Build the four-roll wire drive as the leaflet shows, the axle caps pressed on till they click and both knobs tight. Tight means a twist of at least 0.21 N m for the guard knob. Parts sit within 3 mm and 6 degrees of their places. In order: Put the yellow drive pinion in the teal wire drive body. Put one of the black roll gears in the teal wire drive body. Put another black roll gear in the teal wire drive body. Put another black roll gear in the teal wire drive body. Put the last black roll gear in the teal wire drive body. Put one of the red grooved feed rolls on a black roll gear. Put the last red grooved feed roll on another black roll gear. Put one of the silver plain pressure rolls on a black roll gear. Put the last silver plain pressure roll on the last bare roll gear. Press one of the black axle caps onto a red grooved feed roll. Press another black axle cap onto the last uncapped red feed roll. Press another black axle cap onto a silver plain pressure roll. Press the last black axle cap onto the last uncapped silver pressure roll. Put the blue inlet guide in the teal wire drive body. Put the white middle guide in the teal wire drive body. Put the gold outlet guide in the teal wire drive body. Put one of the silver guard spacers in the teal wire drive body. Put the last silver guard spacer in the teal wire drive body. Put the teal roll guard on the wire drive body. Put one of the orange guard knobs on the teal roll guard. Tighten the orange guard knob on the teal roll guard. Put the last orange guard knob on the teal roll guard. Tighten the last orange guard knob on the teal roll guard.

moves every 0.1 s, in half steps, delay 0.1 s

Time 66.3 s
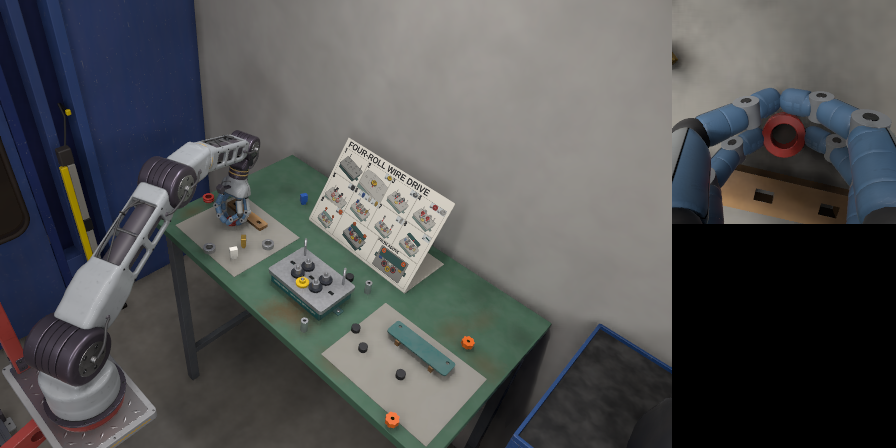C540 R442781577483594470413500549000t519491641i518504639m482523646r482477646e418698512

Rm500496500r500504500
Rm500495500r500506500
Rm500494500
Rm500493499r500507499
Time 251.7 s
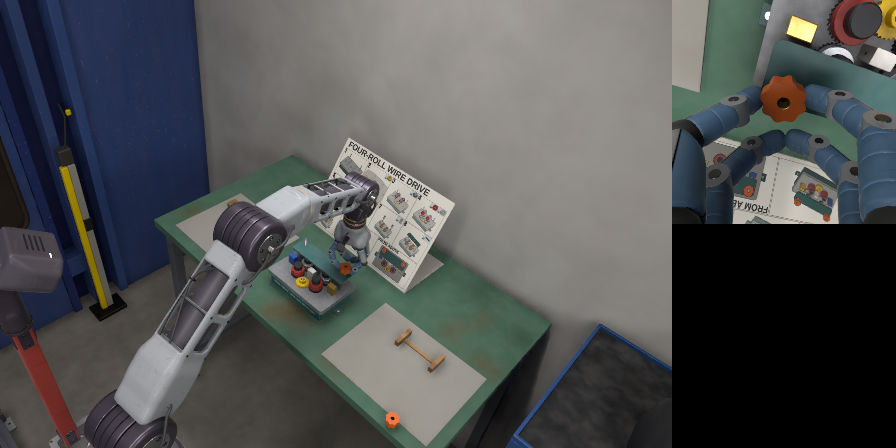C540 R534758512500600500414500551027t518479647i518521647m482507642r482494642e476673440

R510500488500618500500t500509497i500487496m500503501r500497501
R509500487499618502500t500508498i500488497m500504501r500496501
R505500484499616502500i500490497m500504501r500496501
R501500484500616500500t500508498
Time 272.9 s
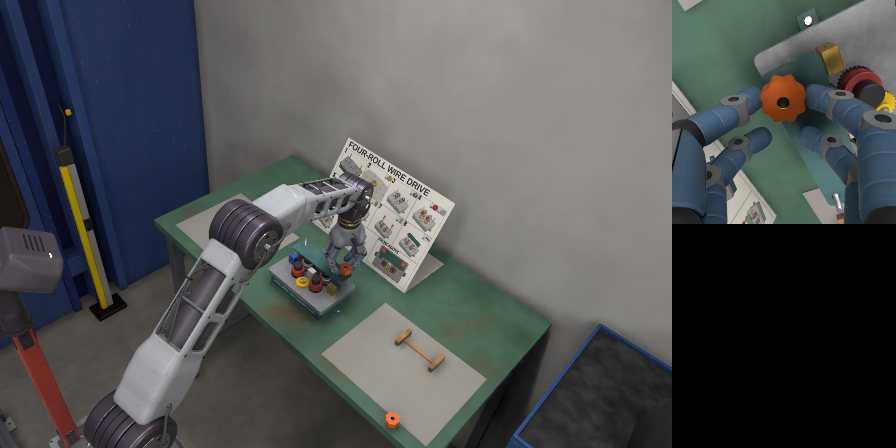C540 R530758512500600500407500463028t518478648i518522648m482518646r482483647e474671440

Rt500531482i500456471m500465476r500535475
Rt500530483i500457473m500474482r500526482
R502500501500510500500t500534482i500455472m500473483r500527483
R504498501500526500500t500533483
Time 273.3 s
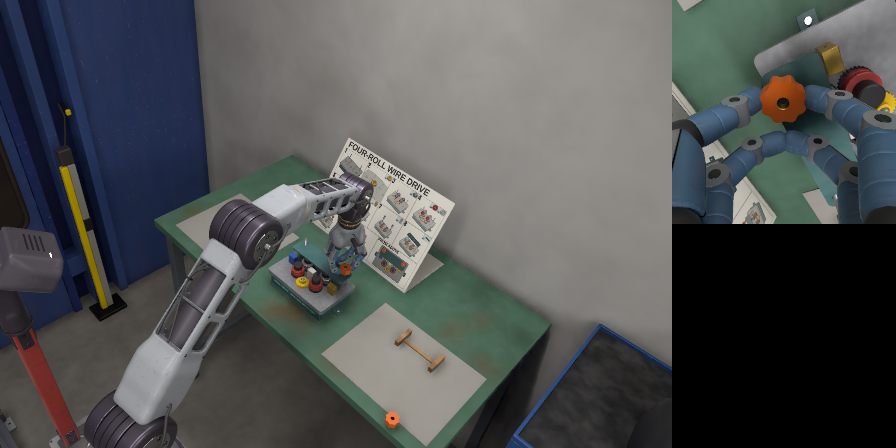C540 R530759512500600500407500463025t518480646i518520646m482505640r482496640e474671440

R509498501500554500500
R513498502500588500500
R517500499500612500500
R517500496500620500500
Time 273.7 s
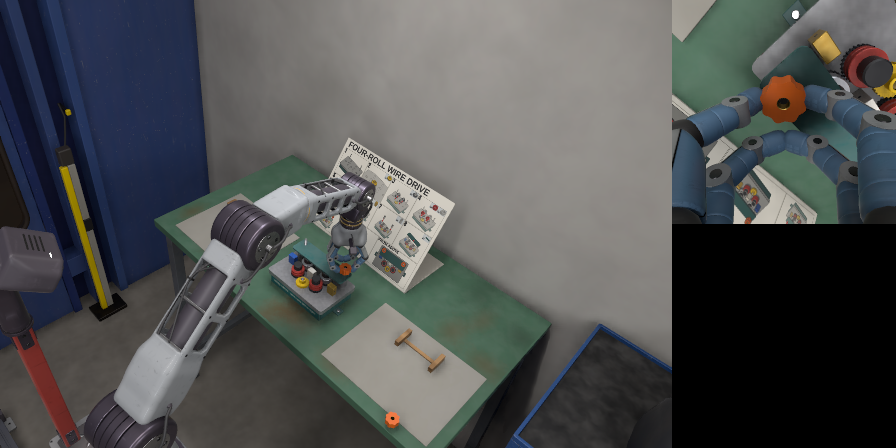C540 R531759512500600500400500499025t518480646i518520646m482505641r482496641e475672441

R515498491499620502500
R514498490499620502500
R511498486499622502500
R508498484500622500500
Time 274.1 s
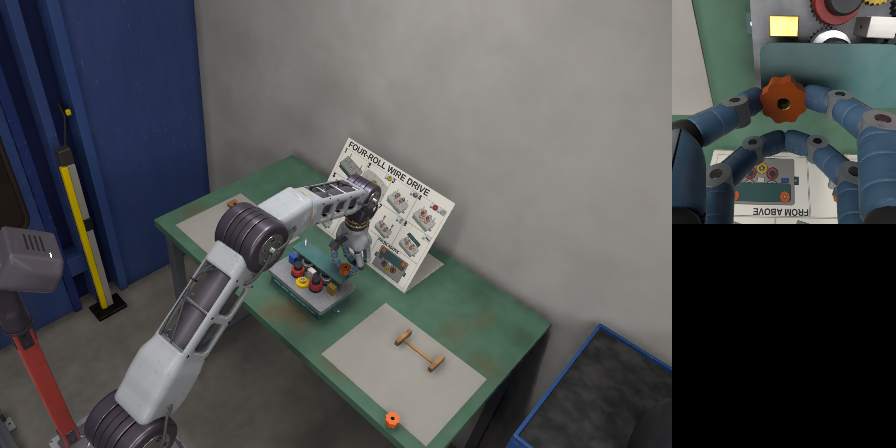C540 R535759511500600500433500574025t518480646i518520646m482505641r482496641e477673440

R504498483500620500500
R502498482499620502500
R498498482499622502500
R494498484499622502500
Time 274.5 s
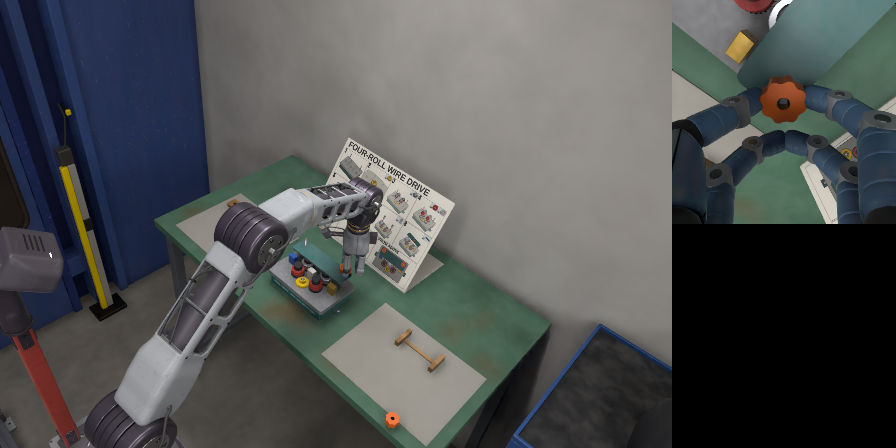C540 R536759507500600500513500599025t518480646i518520646m482505641r482496641e477671438

R490498486500620500500
R487498487500620500500
R485498490499622502500
R484498495499622502500
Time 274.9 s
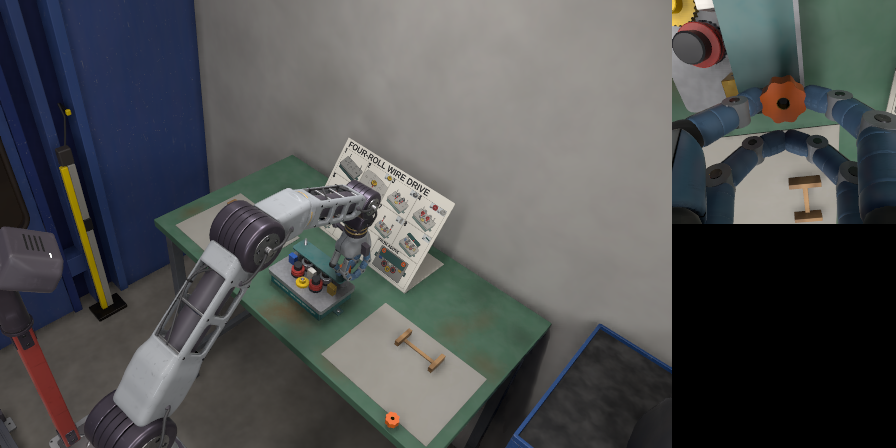C540 R534759504501600500583499555025t518480646i518520646m482505641r482496641e475668436

R482498498499620502500
R482498502500620500500
R484500506500622500500
R485500509500622500500
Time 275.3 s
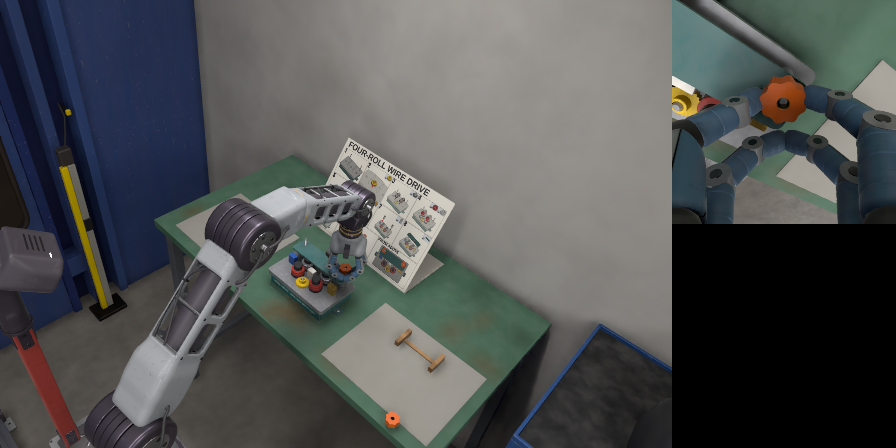C540 R530759504500600500596500473025t518480646i518520646m482505641r482496641e473667435

R489498510502608501500
R492498509502584501500
R495498508500566500500
R496498507500558500500
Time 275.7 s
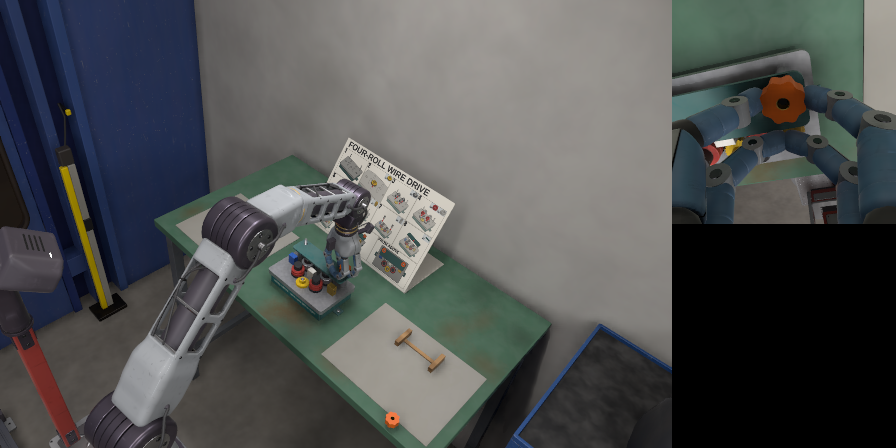C540 R528759506500600500552500415025t517480646i518520646m482505641r482496641e472666436

R498498506500550500500
R499498504500536500500
R499500502500524500500
R499498502500520500500
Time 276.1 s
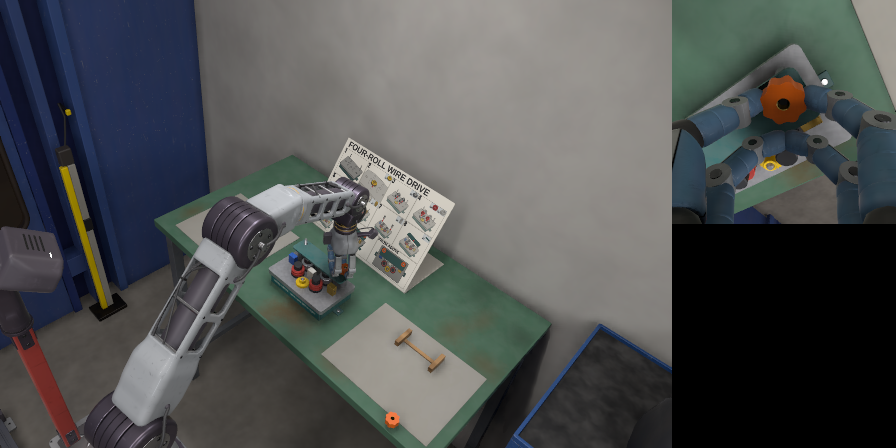C540 R527759507500600500520500402024t517480646i518520646m482505641r482496641e472667437

R499498502500520500500t502533483i499455472r500527482
R499500502500520500500i499455472
R499498502500516500500i499455472
R500498500500510500500i498455472
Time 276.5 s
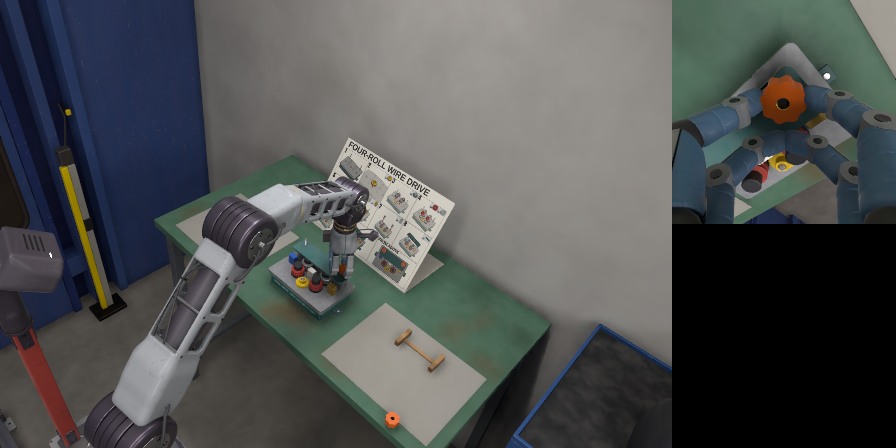C540 R527759508500600500508500400024t517480646i518520646m482505641r482496641e472667437

R500500500500500500500i498455472
Ri498455472
Ri498455472
Ri498455472
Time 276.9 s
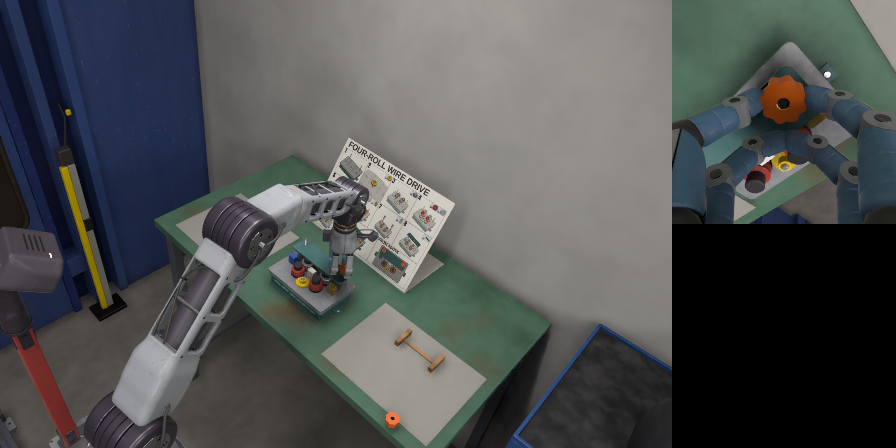C540 R527759508500600500506500400024t518480646i518520646m482505641r482496641e472667437

Ri498455472
Rt501530485i498458476m500475484r500524484
Rt501514495i499479492m500488494r500512494
Rt500499500i500499500m500499500r500501500
Ri500501500m500501500r500499500
hold
Rt500500499m500500499r500500499
Rt500499500i500501500m500501500r500499500
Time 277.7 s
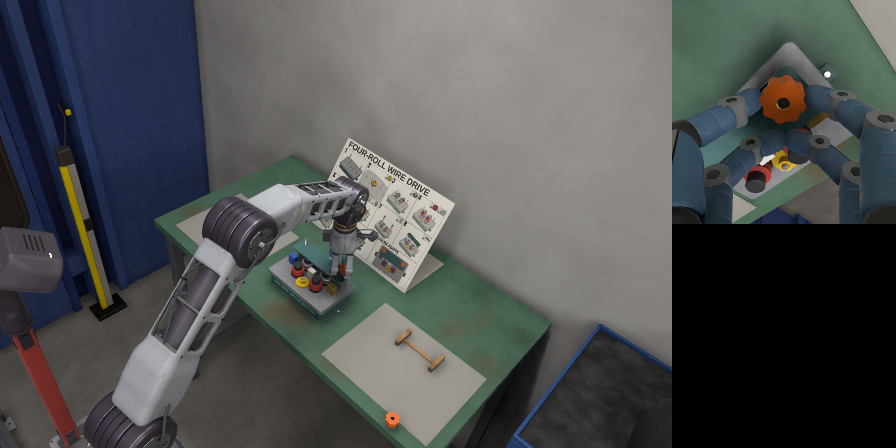C540 R527759508500600500505500400030t517477646i518523647m482508641r482493641e472667437

Rt500495500i500505500m500507501r500493501
Rt501493500i500506500m500514503r500485503
Rt501495500m500515504r500484504
Rt501499500i500501500m500512503r500487503
Rt500502500m500508502r500492502
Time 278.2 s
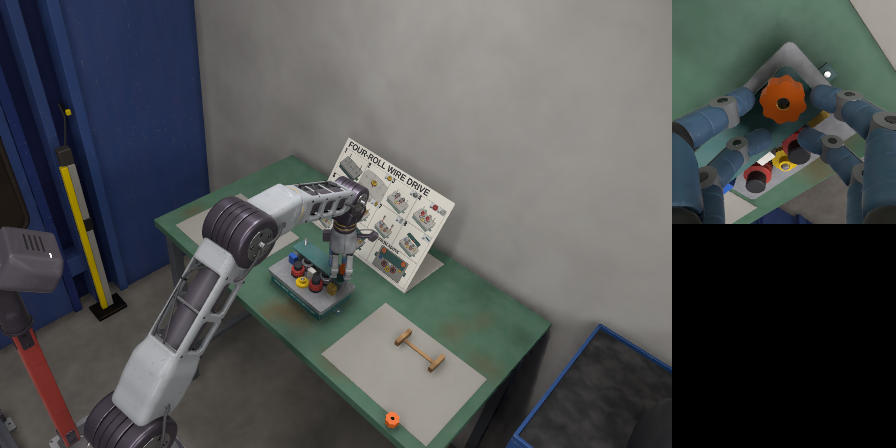C540 R527759508500600500505500400041t518471646i518528647m482521645r482480645e472667437

hold
Rm500503501r500497501
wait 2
R502480497500496500500t500497500i500503500m500503500r500496500
R505460489500490500500m500504500
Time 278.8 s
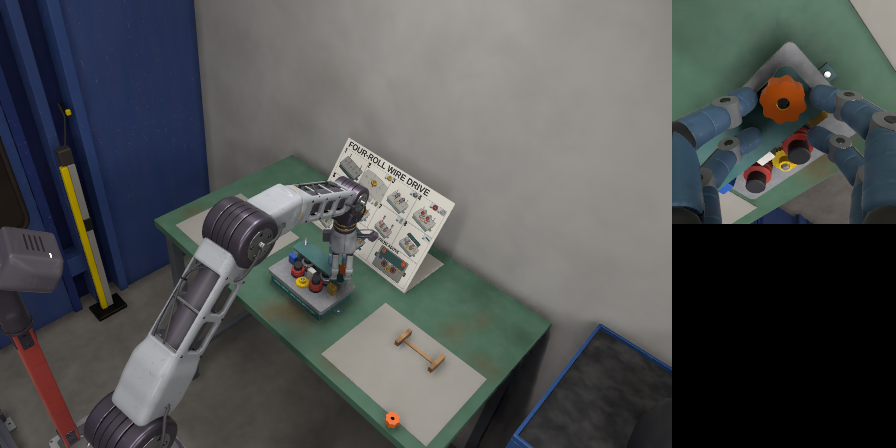C540 R527759508500600500505500400039t518473646i518527647m482527646r482473646e472667437

R515446462500474500500
R525450435500456500500
R535466413500440500500
R538490405500428500500
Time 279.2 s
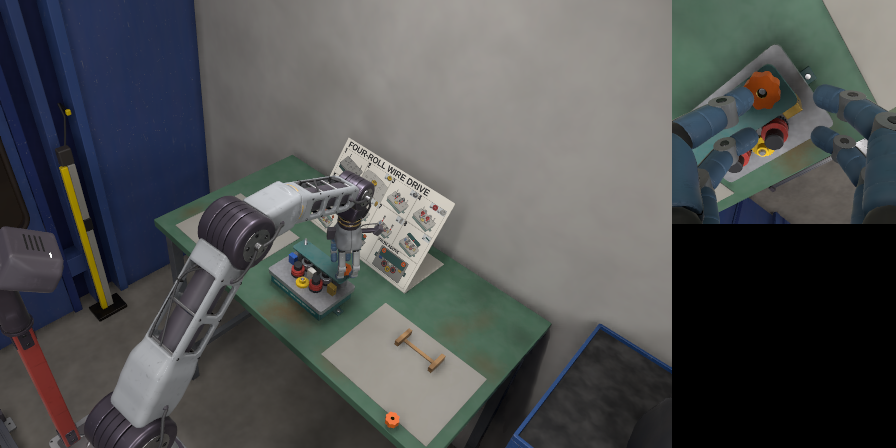C540 R530750500500600500523500403044t518470646i518530647m482530646r482470646e471663431

R539508404500422500500
R537514410501420498500
R536520416500418500500
R532522418498418499500
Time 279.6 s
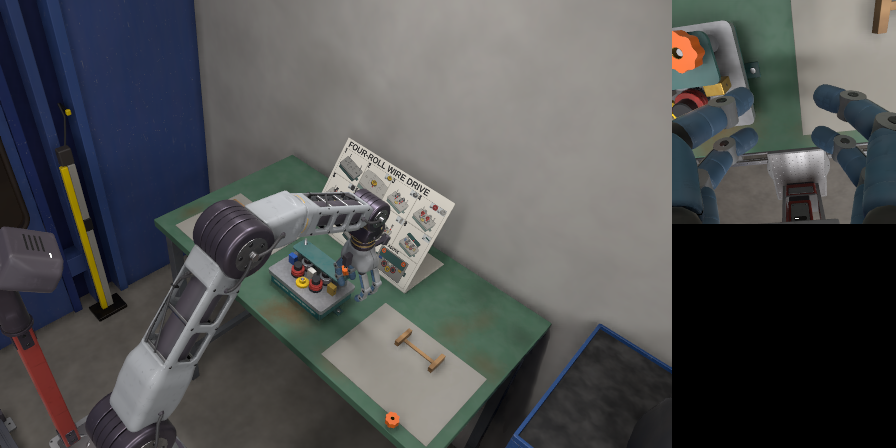C540 R537750481500600501569500428044t518470646i518530647m482531646r482470646e471657420

R532526421498420499500
R531524423501420498500
R532526425500420500500
R530526424498420499500
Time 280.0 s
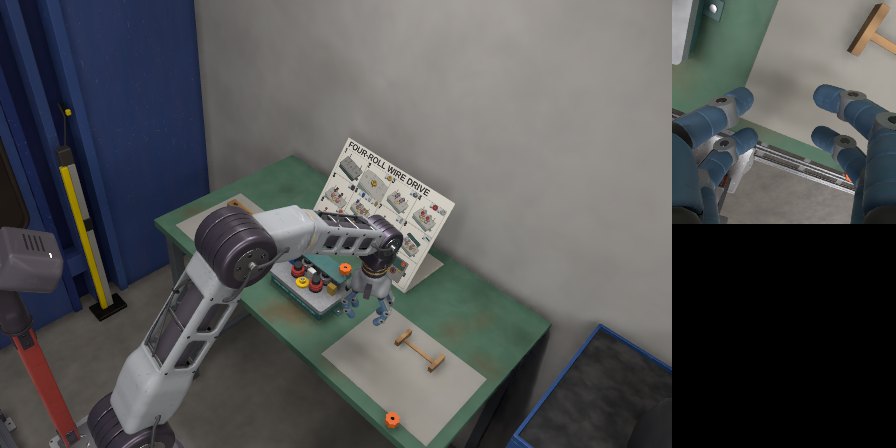C540 R544755465500600501597500477044t518470646i518530647m482531646r482470646e473655413

R530530424498420499500
R531528423501420498500
R532528421500420500500
R532528418498420499500
